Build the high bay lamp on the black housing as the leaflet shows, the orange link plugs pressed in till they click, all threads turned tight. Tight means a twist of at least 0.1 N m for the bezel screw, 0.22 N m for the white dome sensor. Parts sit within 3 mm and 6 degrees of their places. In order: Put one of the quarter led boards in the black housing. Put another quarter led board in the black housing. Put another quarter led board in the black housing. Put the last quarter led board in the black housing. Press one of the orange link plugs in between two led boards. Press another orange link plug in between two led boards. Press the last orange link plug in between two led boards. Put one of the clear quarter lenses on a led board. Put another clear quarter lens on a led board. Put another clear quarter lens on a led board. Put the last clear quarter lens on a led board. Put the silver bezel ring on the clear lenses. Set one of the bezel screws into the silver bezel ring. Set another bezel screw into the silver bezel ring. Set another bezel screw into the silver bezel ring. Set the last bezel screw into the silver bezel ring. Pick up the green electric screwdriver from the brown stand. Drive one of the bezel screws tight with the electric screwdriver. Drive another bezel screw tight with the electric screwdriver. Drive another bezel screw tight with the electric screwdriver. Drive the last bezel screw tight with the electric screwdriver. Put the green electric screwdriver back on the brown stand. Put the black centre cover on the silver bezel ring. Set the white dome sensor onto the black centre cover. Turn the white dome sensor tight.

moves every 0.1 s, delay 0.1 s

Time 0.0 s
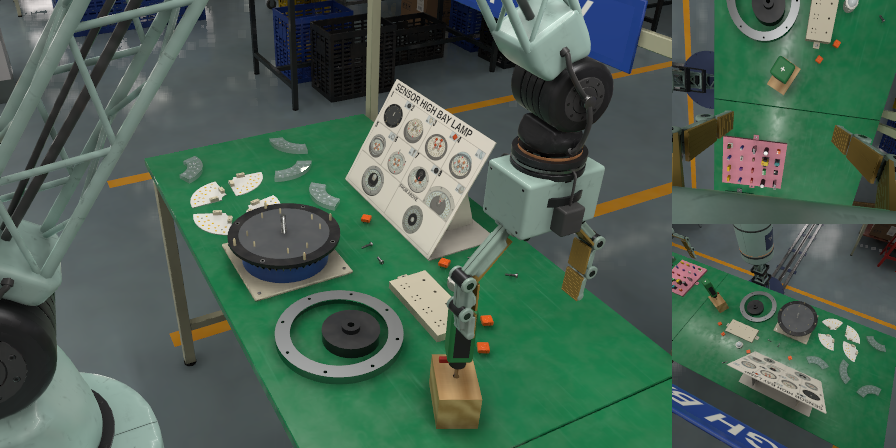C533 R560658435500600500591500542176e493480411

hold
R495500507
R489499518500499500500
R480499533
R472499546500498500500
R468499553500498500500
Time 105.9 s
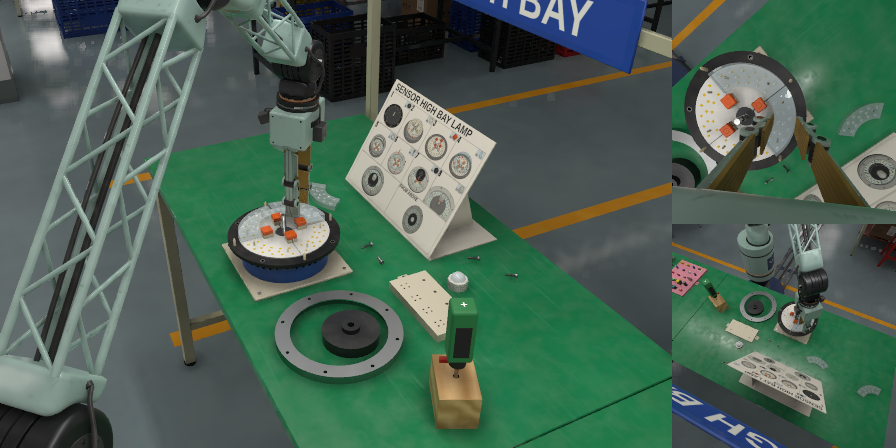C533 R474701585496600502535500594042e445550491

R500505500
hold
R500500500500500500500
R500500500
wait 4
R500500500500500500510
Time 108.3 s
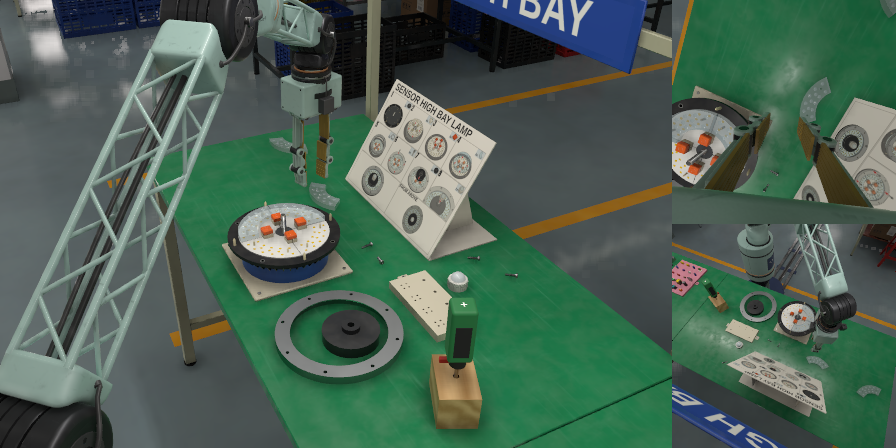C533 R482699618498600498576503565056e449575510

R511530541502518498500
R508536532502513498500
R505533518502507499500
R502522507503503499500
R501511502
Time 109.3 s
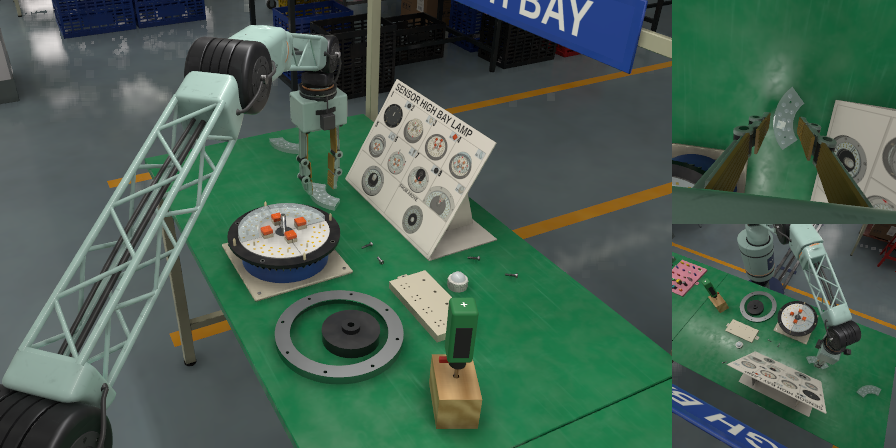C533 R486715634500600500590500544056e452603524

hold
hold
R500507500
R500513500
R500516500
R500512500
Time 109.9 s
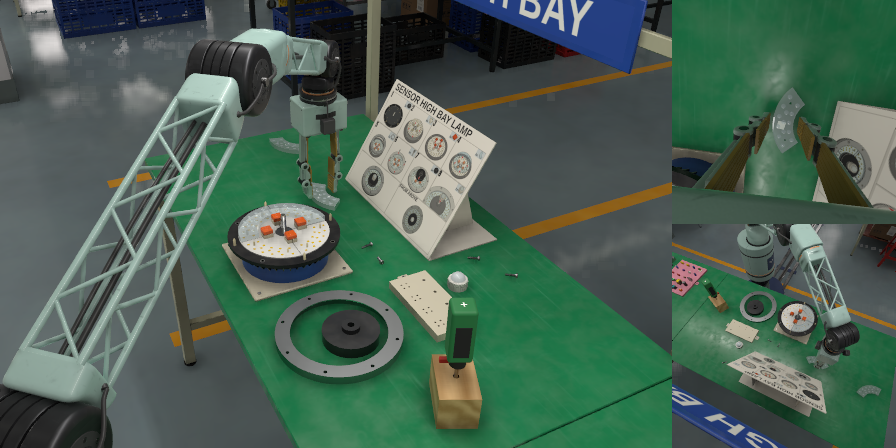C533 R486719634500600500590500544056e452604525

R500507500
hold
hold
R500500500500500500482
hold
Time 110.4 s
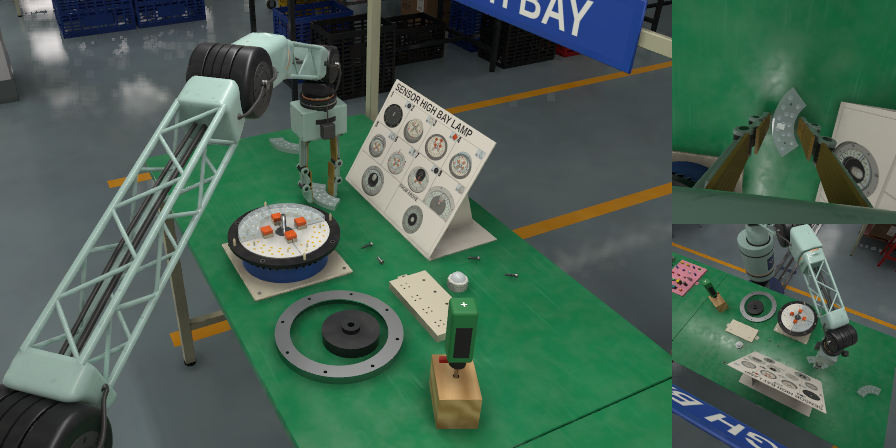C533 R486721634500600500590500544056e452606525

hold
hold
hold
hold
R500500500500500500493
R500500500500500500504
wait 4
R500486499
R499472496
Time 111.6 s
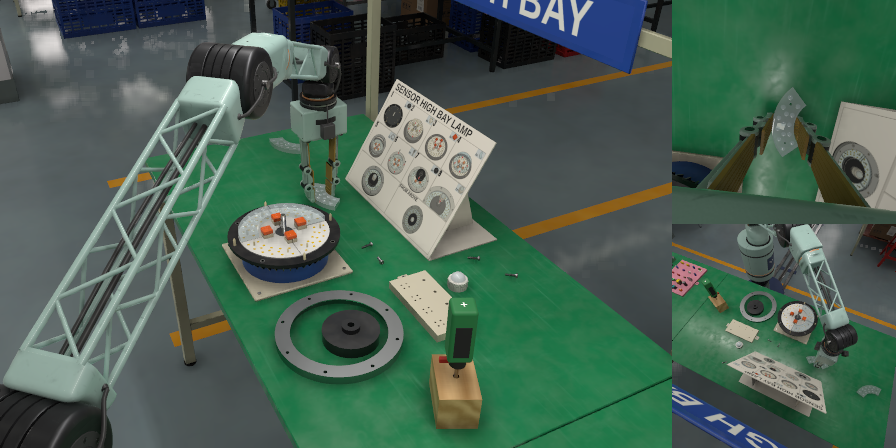C533 R486721634500600500590500544042e452606525

R495458485500497500500
R492456474499493500500
R489462463499490500500
R487475457499489501500
R486483452498488501500
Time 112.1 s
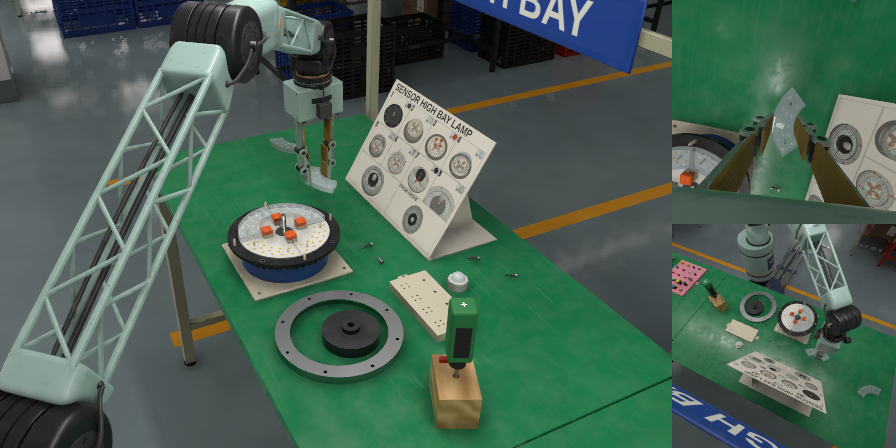C533 R483703624501600502586498552042e449583515

R485483447498487501500
R483483443497486501500
R482483440497485501500
R482483439497485500500
R482482439497485500500
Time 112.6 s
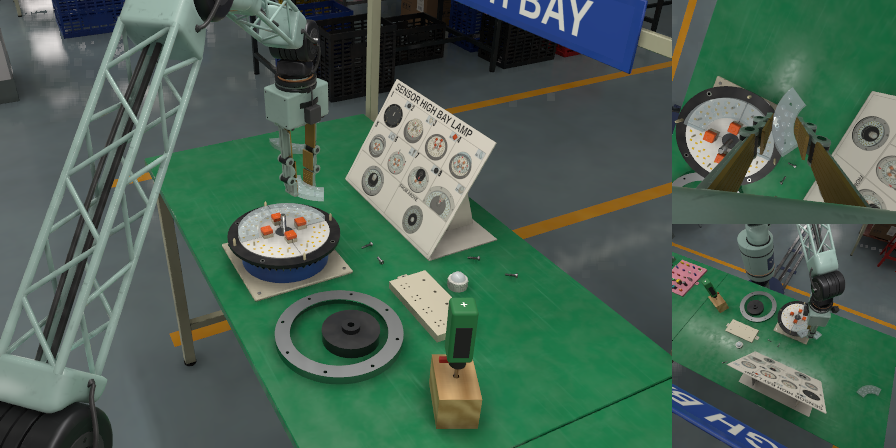C533 R475694596500600503570498571042e443553495

R481482439497484501500
R482482440496484501500
R483484441496485501500
R484489445497487501500
R486499453497488501500
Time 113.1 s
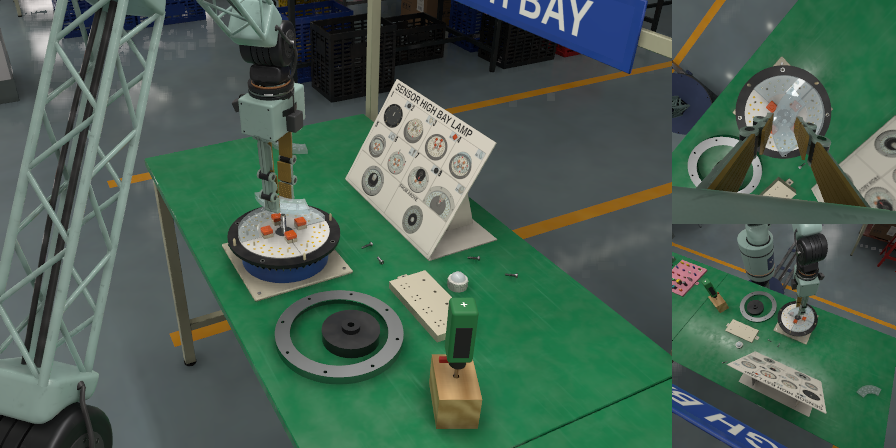C533 R465685563501600503547497588042e435531471

R491517469497492501500
R495533485497496501500
R498534495
R499524499
R500512500
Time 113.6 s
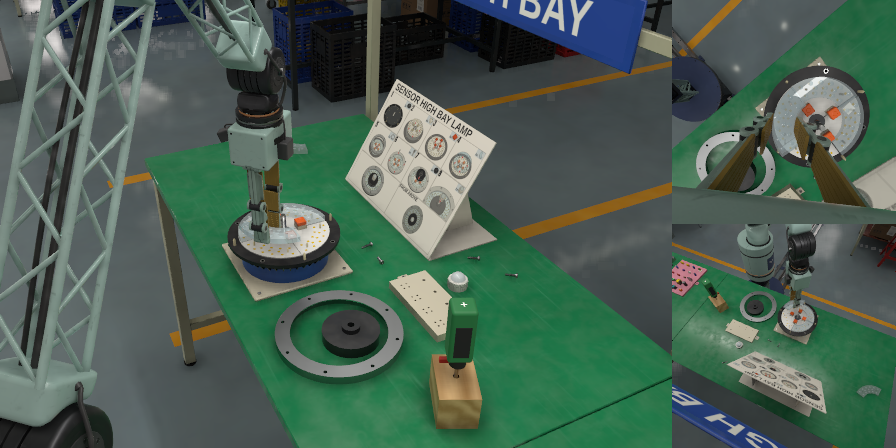C533 R460695548500600500535500594042e434528467

hold
hold
R500500500
hold
hold
hold
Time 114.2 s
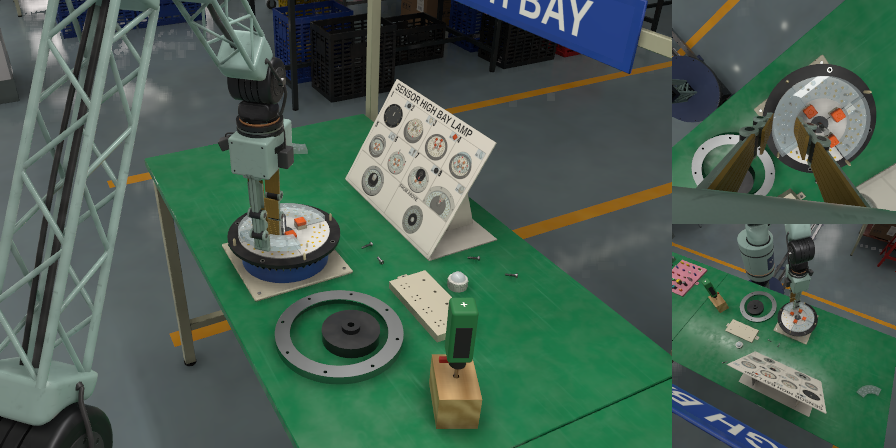C533 R460698548500600500535500594042e435530469

R500501500
R501503500500499500500
R501504500
R500505500
R500505500
R500506500
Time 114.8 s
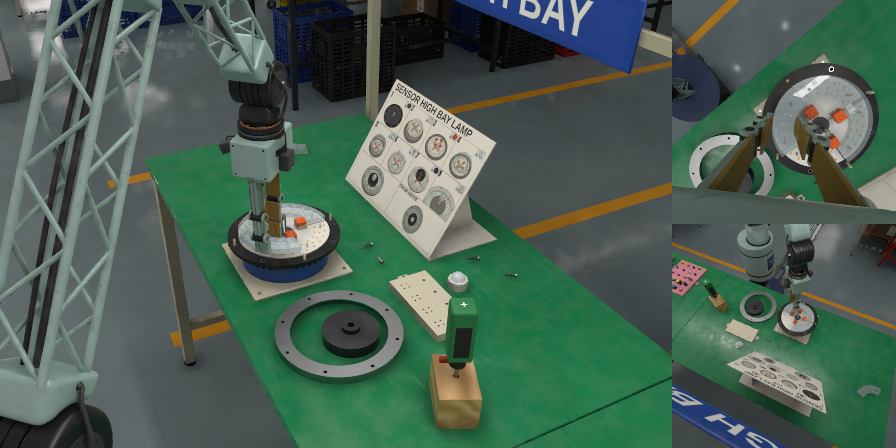C533 R460700548500600500535500594042e435530470

R500505500
R500505500
R500504500
hold
R500500500
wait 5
R500500500500500500510
R500500500500500500509
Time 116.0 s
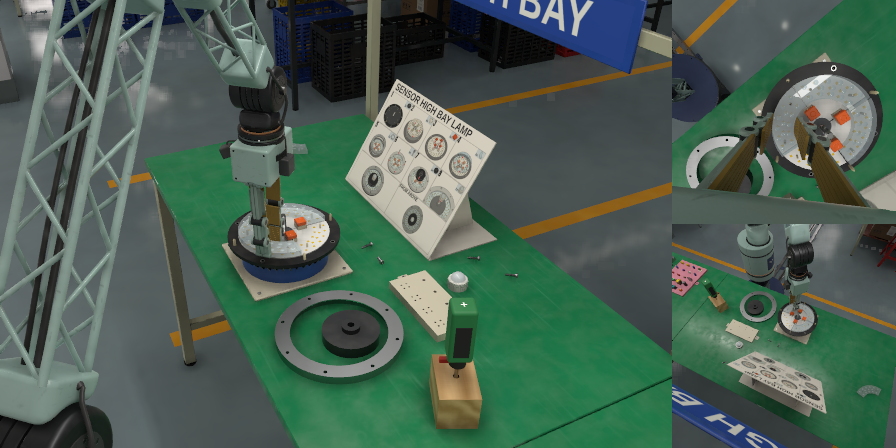C533 R460702548500600500535500594042e436531471

hold
hold
hold
hold
R500495500
R500482500
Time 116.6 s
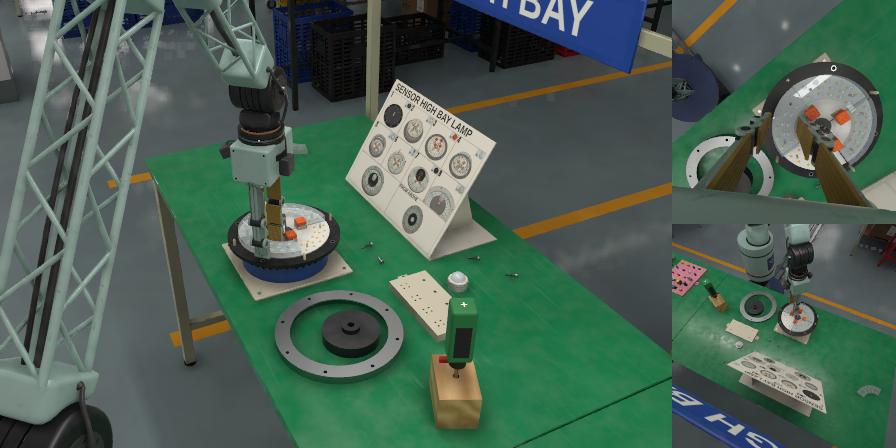C533 R460702548500600500535500594052e436531471

R500469501
R500460506500498499500
R500462517501495498540
R500476533501491496540
R500493548502487494540
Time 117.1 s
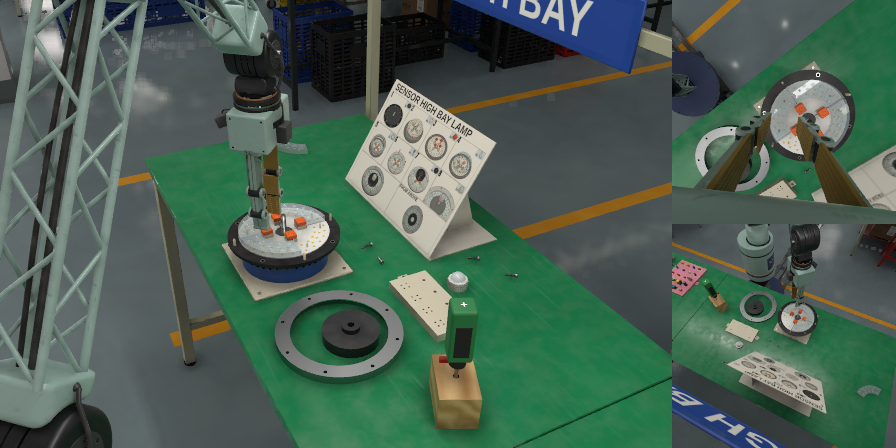C533 R460685553502600502530498595052e432526464

R500506559503484492540
R500510563505483491540
R500512567505482490540
R500511567506482490540
R500511567507483490540
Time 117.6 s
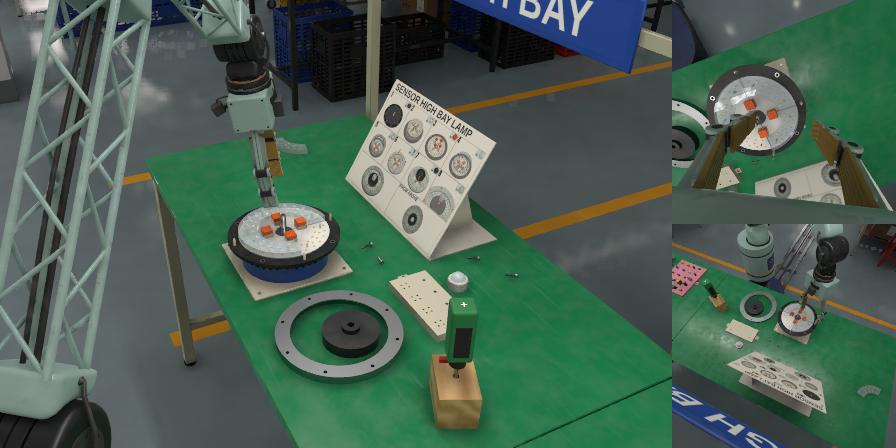C533 R461687585514599508499492600116e428537480

R501511566507484490535
R500511567507484490500
R500511567507484490500
R500511567508484490500
R500512567508485489500
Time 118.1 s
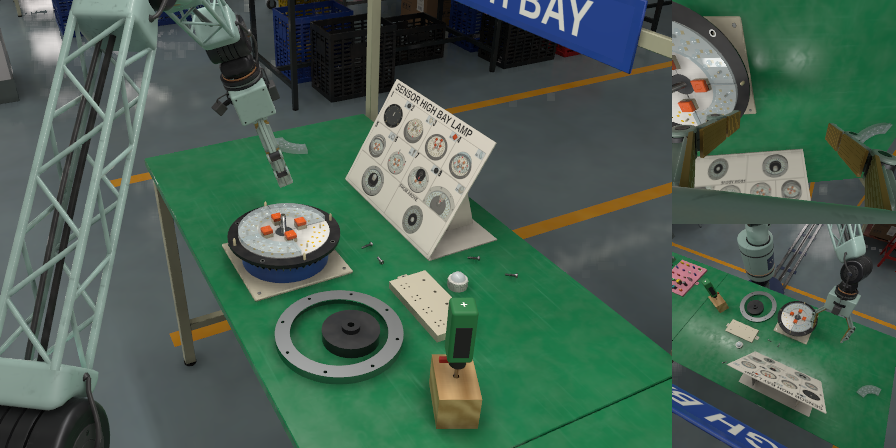C533 R461693620526595520469488594158e424553499

R501511566508485489500
R500510567508485489500
R501511566508485488500
R500511567509486488500
R500511567509486488500
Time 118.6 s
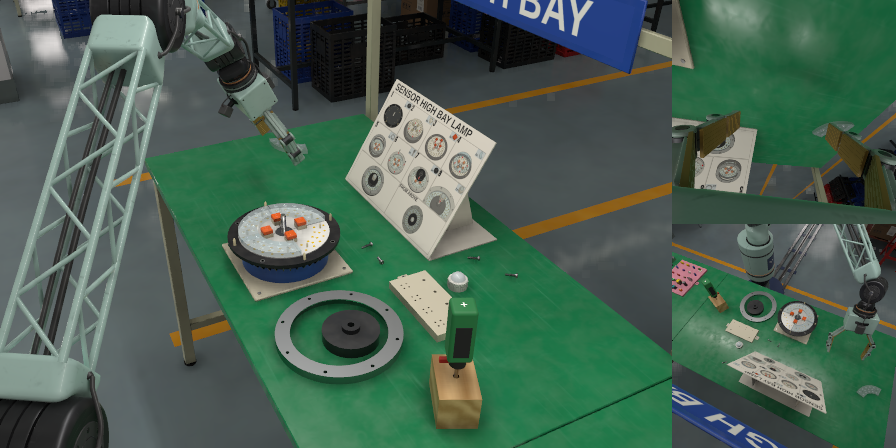C533 R461698654535587535443490581158e421574516

R500510567509486488500
R501511568510487487500
R502511567511488487500
R501510565511488487500
R502511560511489487500
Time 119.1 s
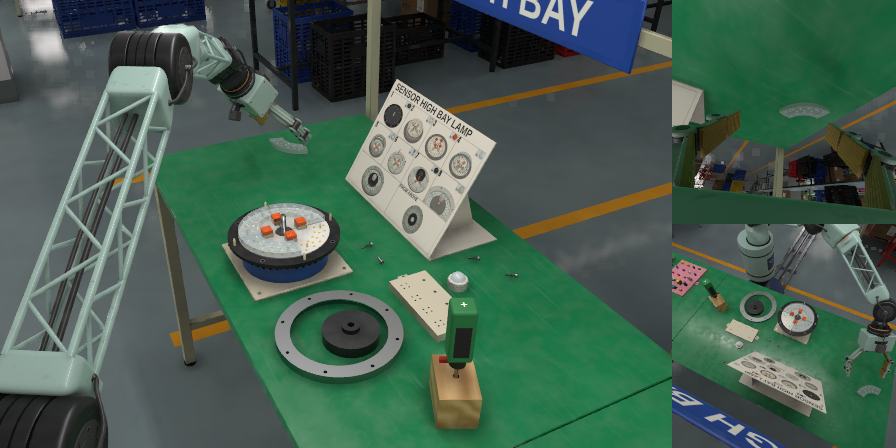C533 R461703689540575552424495565158e418602531

R501520553511491488500
R501528543511493490500
R501528527
R502523513506498497500
R501513505
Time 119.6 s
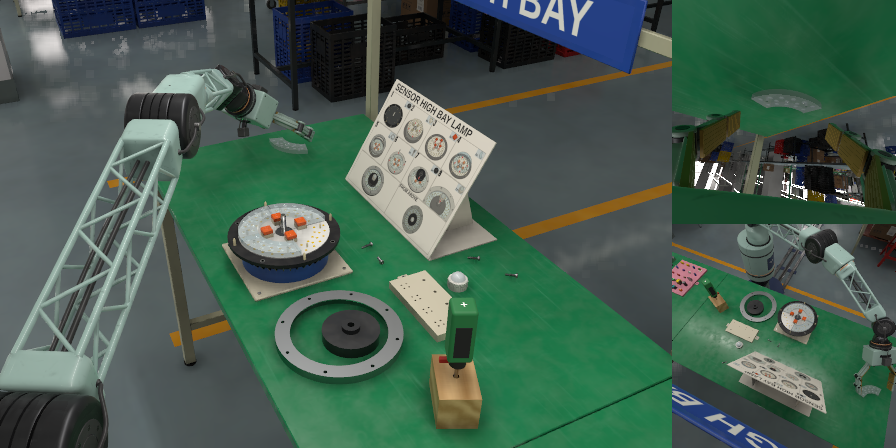C533 R462714709544563564417500556158e417632540

R500507502
R500501501501499499500
hold
R500501500
hold
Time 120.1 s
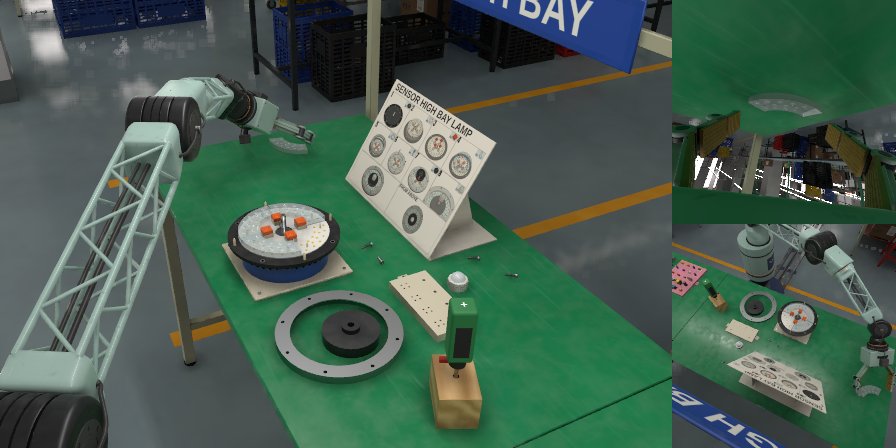C533 R462717710544561566416500555158e417634540

hold
hold
R500506499
R500512498
R500515498
R500513499
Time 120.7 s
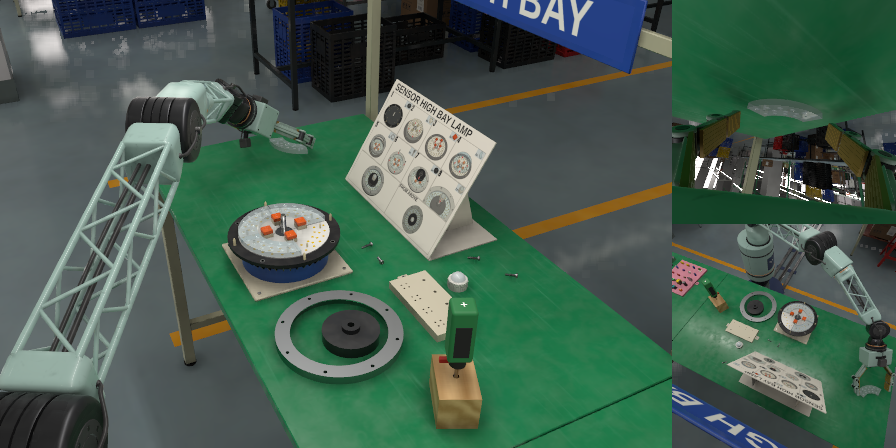C533 R462720709544561566417500555158e417635540

R500508500
hold
hold
R499500500500500500477
hold
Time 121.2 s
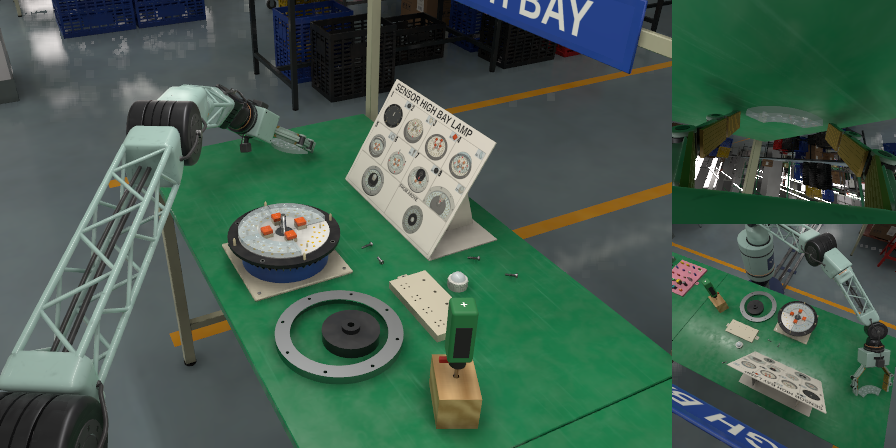C533 R462723709544561566416500555158e417636540

R500500500
hold
hold
hold
R500500500500500500495
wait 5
R500487498
R500475495500501501500
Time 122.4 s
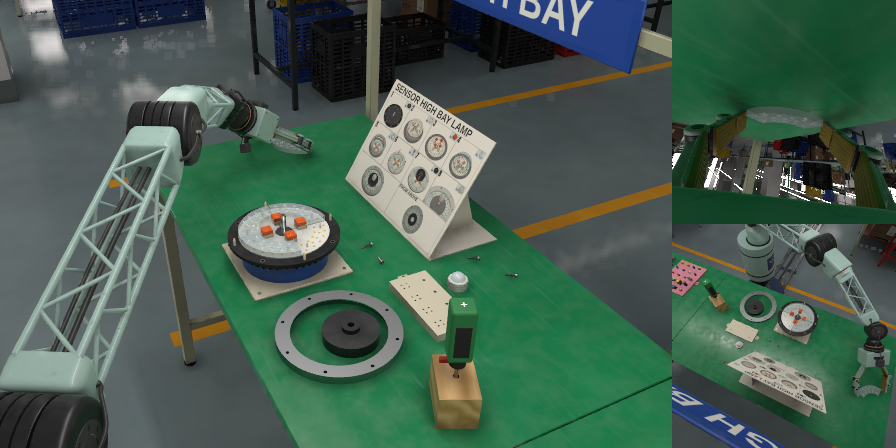C533 R462723709544561566417500555139e417637540

R500469482498504502500
R501475469496508502500
R502484453495512502500
R502494441494515503500
R503499435495516502500
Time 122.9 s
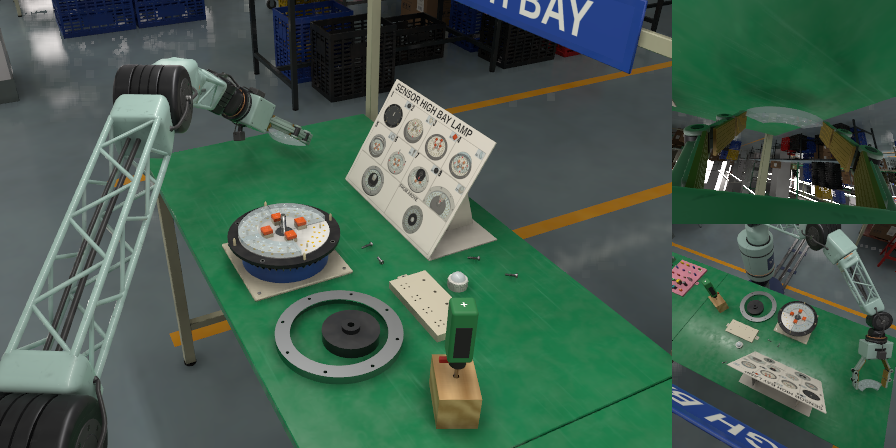C533 R462711697548562562422499562139e415615535

R504500434495517501500
R504500435496517500500
R504500436497517498500
R504500436498516497500
R504502439499515497500
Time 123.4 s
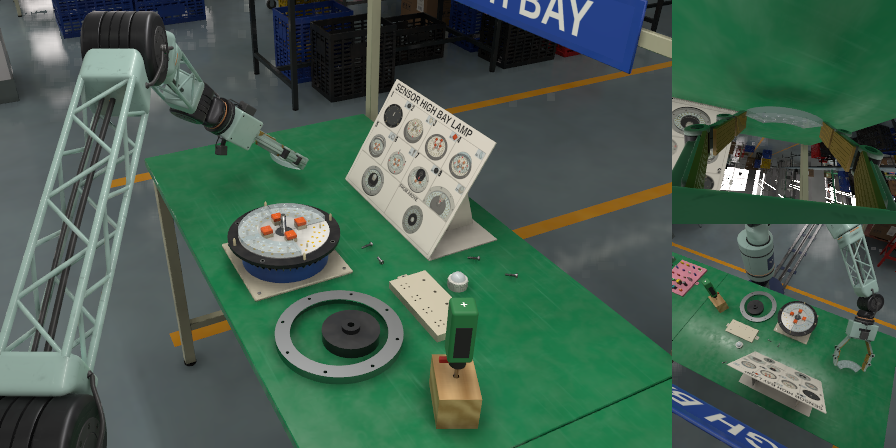C533 R463711663561564547440499580139e409590526

R503506451500512497500
R502513466499509498500
R502520480498506498500
R501521489499504499500
R500522495
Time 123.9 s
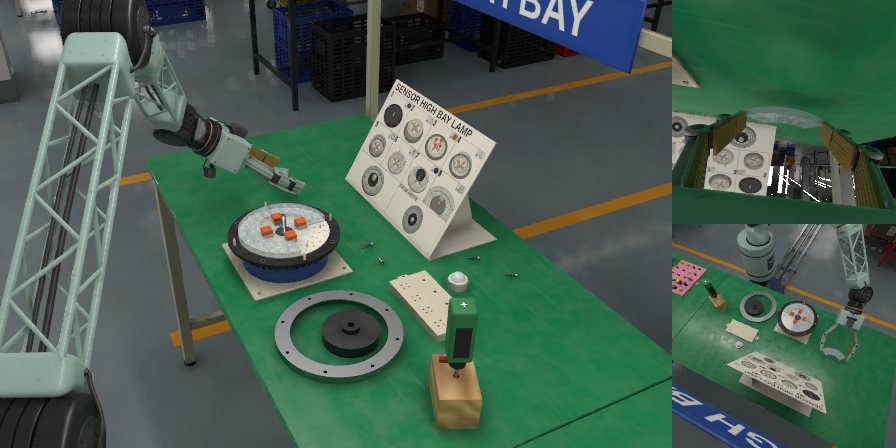C533 R464715641570561537453500588139e405584522

R500517498
R500510499
R500504500
R500501500
hold
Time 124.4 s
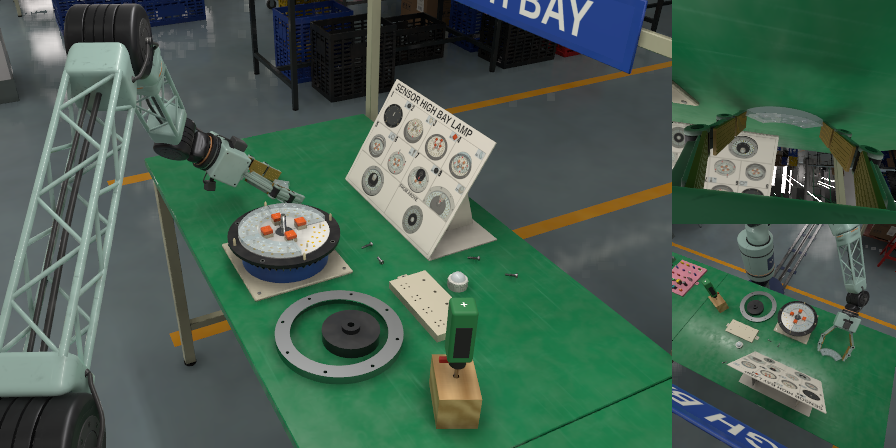C533 R464723639571561536455500589139e404589525

hold
hold
R500500500500500500518
hold
hold
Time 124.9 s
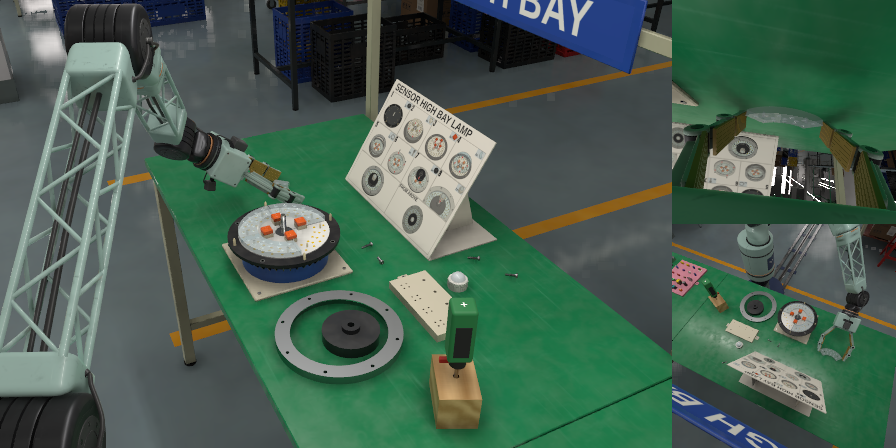C533 R464723639571561536455500589144e405589525

hold
hold
hold
R500494500501501500500
R500483500501502501500
R500477499506507504500
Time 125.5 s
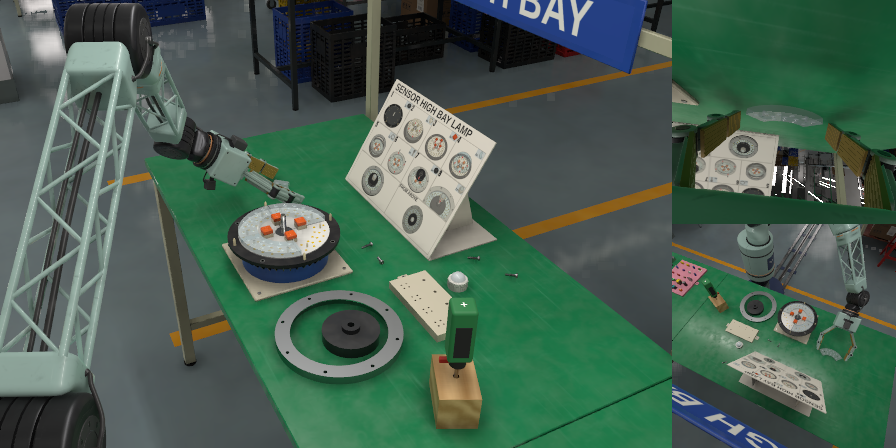C533 R464721639571561536456499590157e404588525

R500478499513515508500
R500483500520524512500
R500486500526532516500
R500490500529536518460
R500492500529537517460
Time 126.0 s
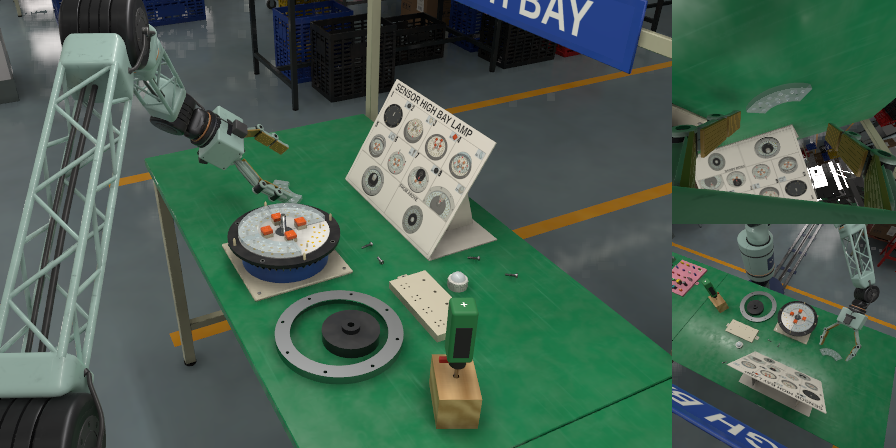C533 R464711639571565528498462592157e404584522

R500494500529538516460
R500495500529538516500
R500495499528538515460
R500495499527538515460
R499498500526539515460
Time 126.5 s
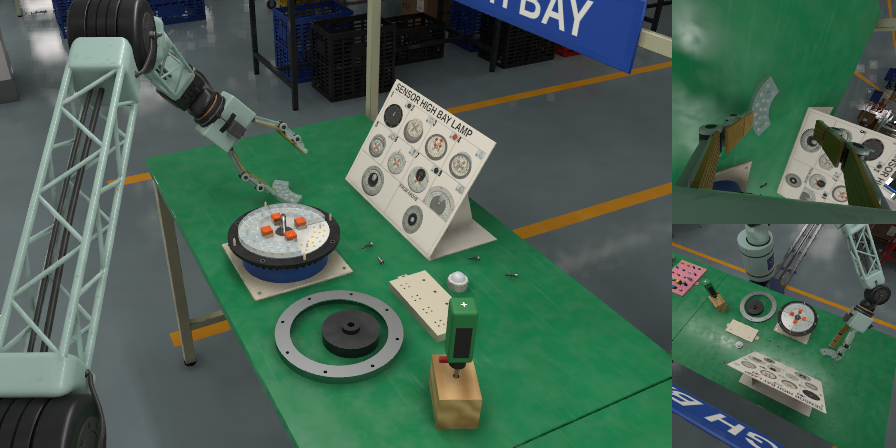C533 R463708639566574516566434536117e407586523

R500498500525540514460
R499498500524540514460
R500499500524541514467
R500499499522542514500
R499500500521542514500
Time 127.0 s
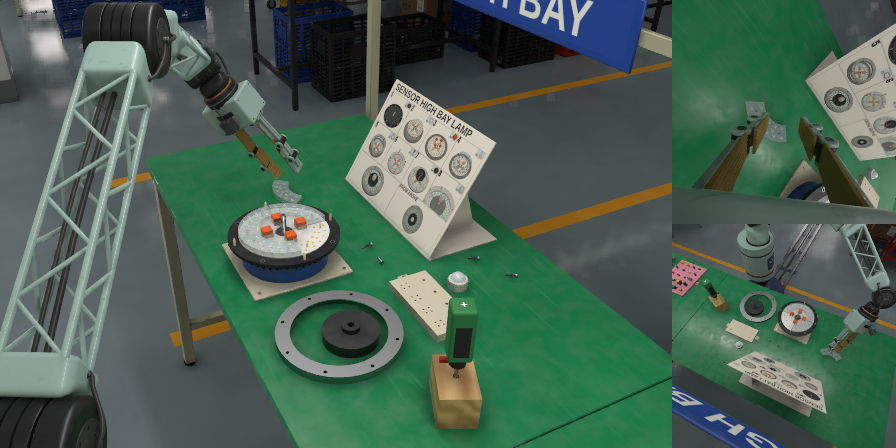C533 R463707639553584507575457449056e412588525

R500499500519542513500
R500499499518543513500
R500501500516544513500
R500500500515544513500
R500502500513544513500
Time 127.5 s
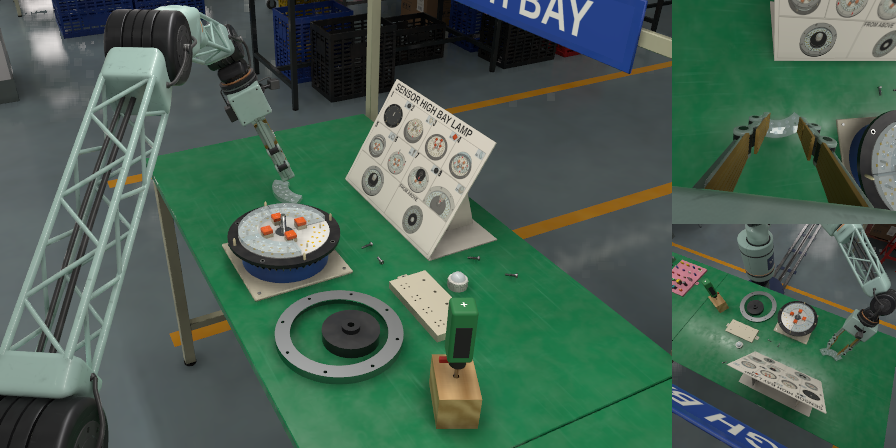C533 R462706639536593501515495401056e420591526

R500502499512544513500
R500504500509539512500
R500503499506530510500
R500504500504524508500
R500503499503522507500
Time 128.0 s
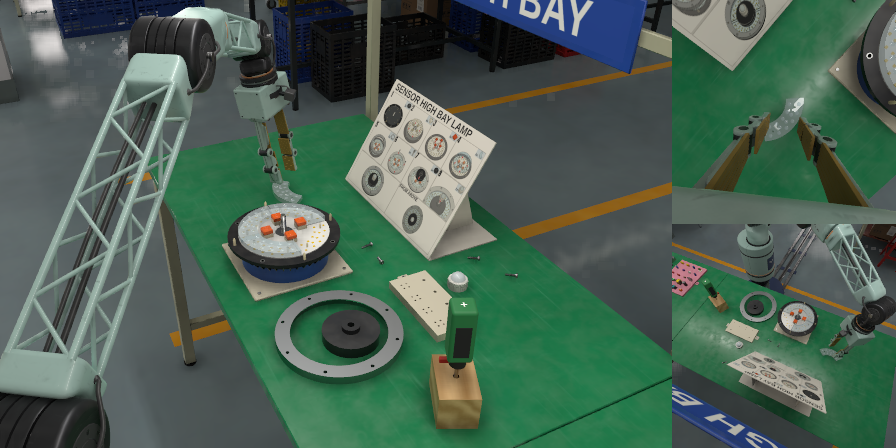C533 R462708638516599500447508416056e429594526

R500504500503521507500
R500505500502519507500
R500506500501518506500
R500508500501518506500
R499510499501515505500
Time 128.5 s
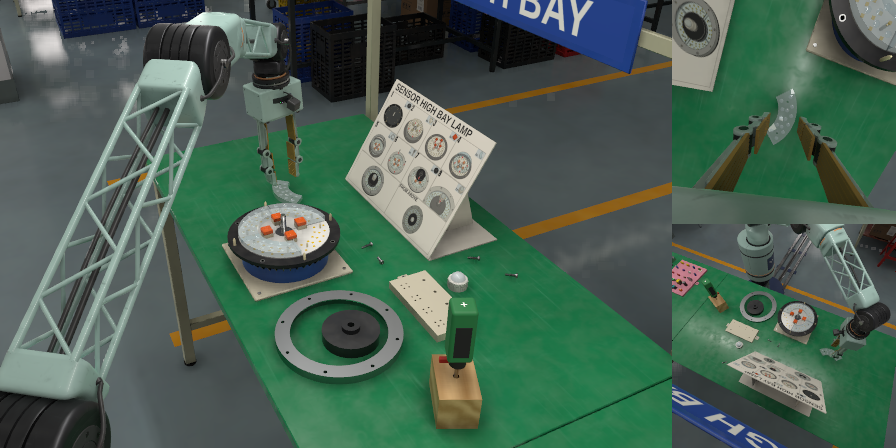C533 R462710638505600499419504442056e435597526

R500513500501511504500
R500513500501507502500
R501507500500503501500
hold
R500500500
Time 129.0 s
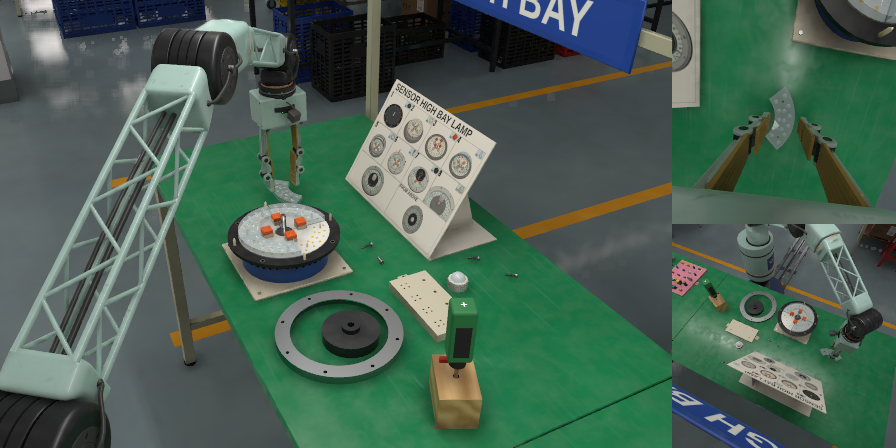C533 R462715638500600500411500455056e438600527

hold
hold
hold
R500506500
R500513500
R500516500
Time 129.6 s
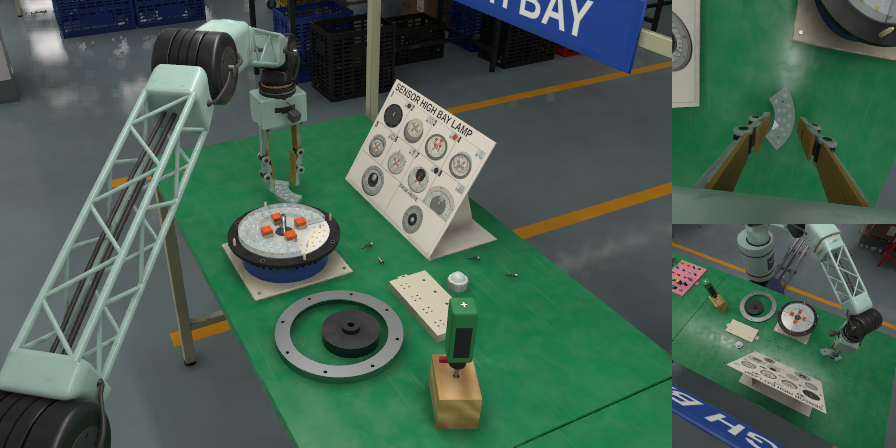C533 R462716638500600500411500455056e438600527

R500512500
R500507500
hold
hold
R500499500500500500481
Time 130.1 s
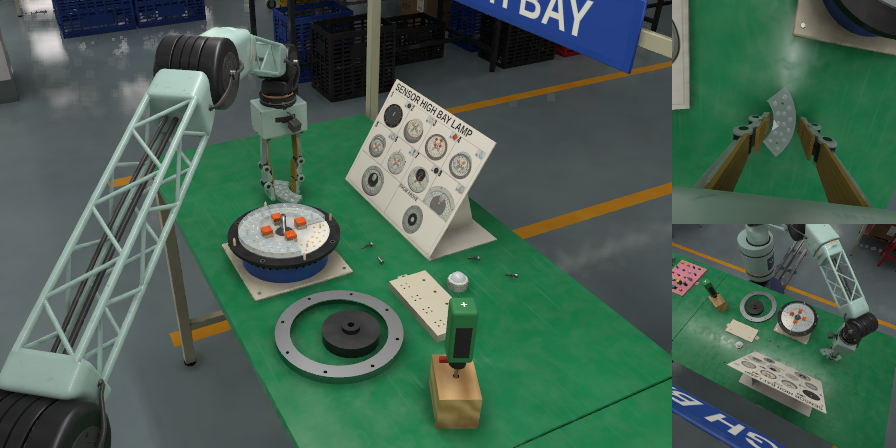C533 R462722638500600500411500455056e438603528

hold
hold
hold
hold
R500500500500500500493
R500500500500500500504
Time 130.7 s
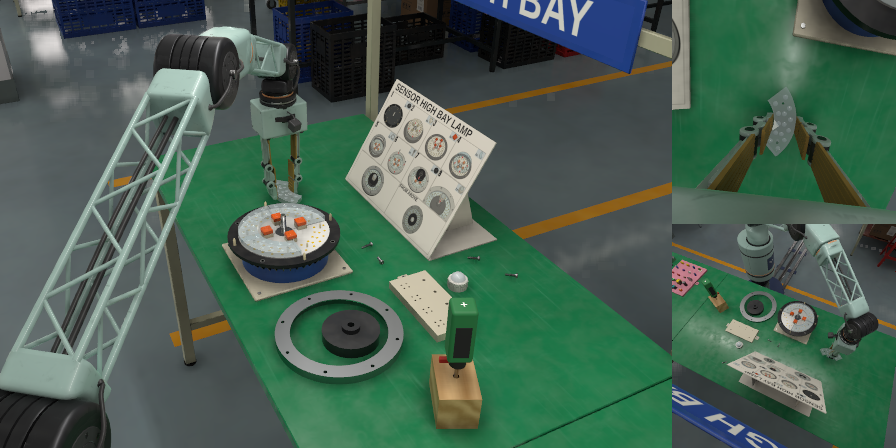C533 R462721638500600500411500455042e438603528

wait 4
R500486499500499500500
R501473495500496500500
R505463483500487500500
R509465472500476500500
R512470462500468501500
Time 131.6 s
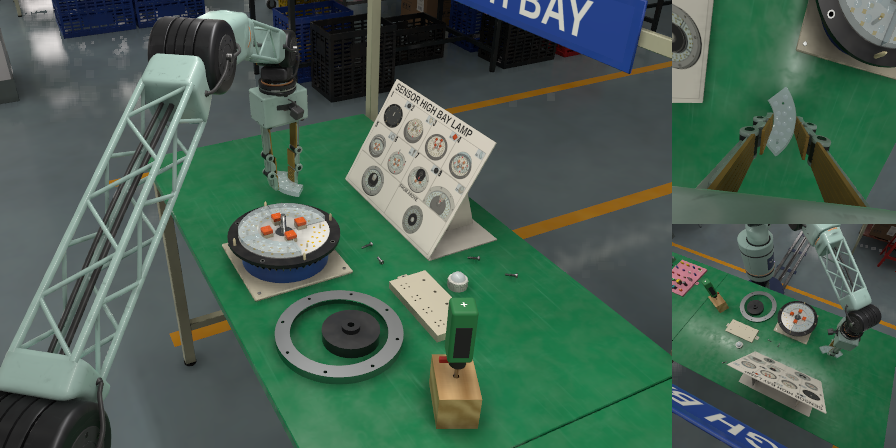C533 R463711633501600500418501443042e438594524

R513478458499465501500
R513484456498463500500
R514483455497463500500
R514483456497463500500
R514484456497462500500
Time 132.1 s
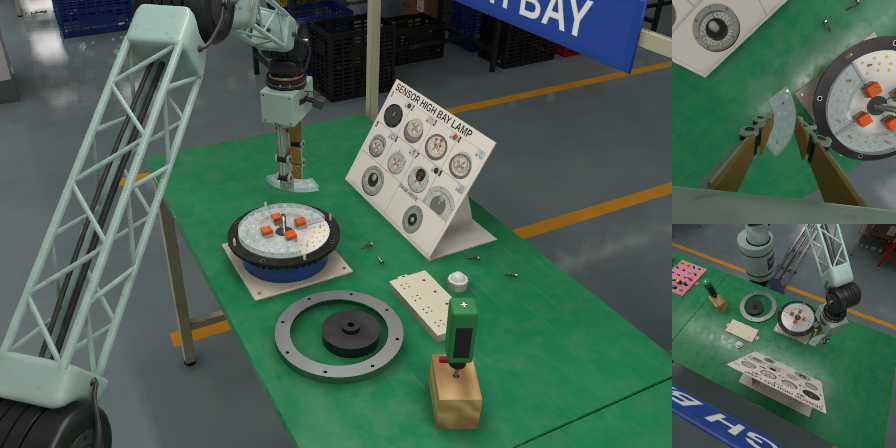C533 R470699611500600502472502404042e441568507

R514484456498462499500
R514483455498463500500
R513483456498463500500
R514484456498463500500
R514484456498462499500
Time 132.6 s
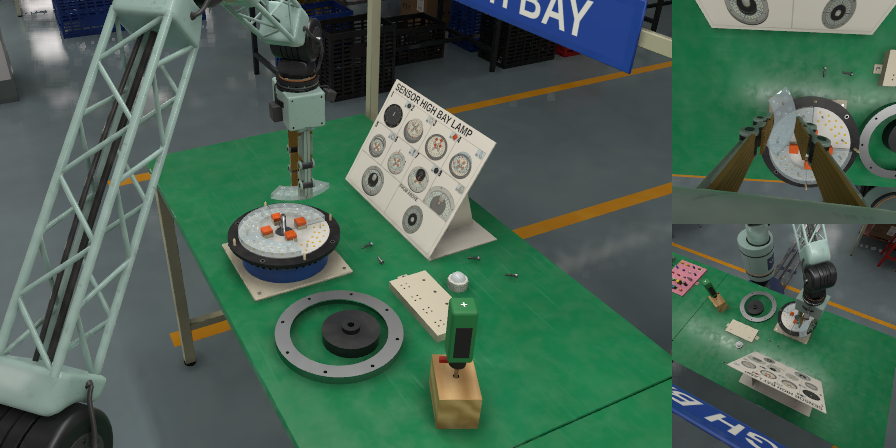C533 R477691587500600502541502409042e443549490

R514484456498462499500
R513486458497464500500
R513491460497466500500
R511504468498472500500
R507522479498481500500
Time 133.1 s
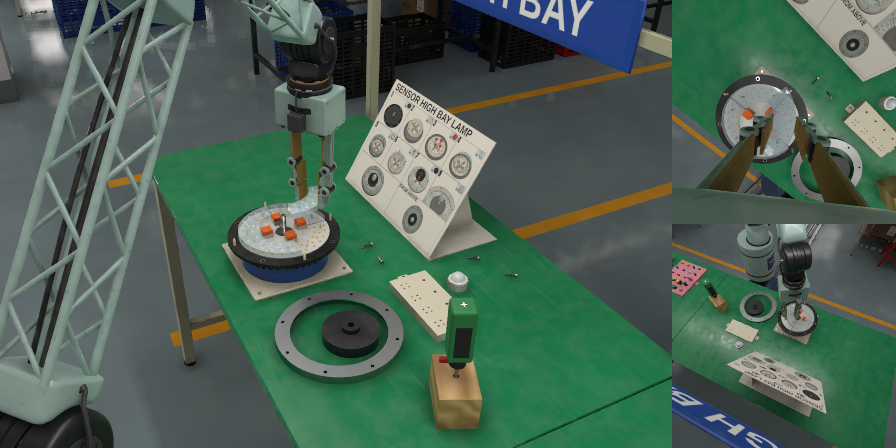C533 R484684564500600502589501454042e445535473

R504532489498490499500
R502531496
R500521499
R500510501500500500500
R500502501
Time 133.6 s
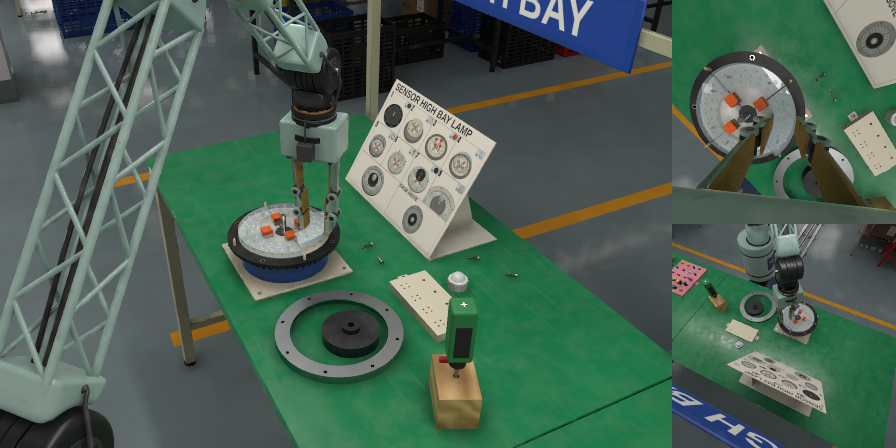C533 R486698560500600500594500466042e448538476

R500499500
hold
hold
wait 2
R500502500
R500504501501499499500
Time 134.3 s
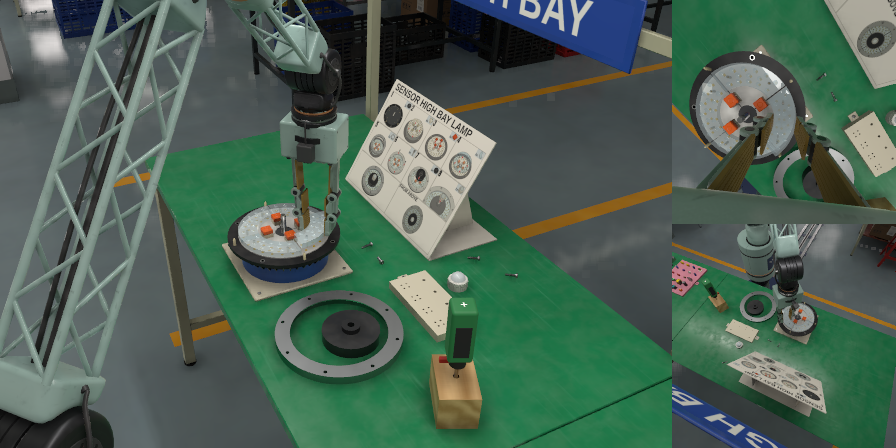C533 R486698560500600500594500466042e449539476

R500506501
R499505500
R500505500
R500505499
R500505499
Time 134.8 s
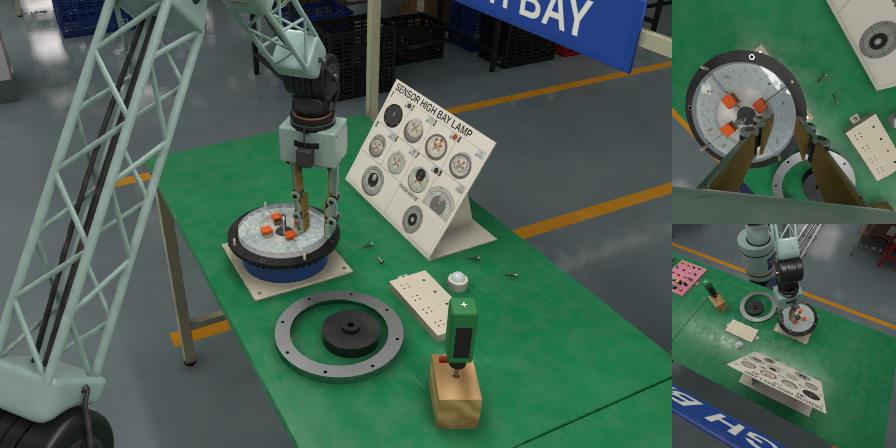C533 R486701560501600501594499467042e449539477

R500505500
R500503500
R500500500
hold
hold
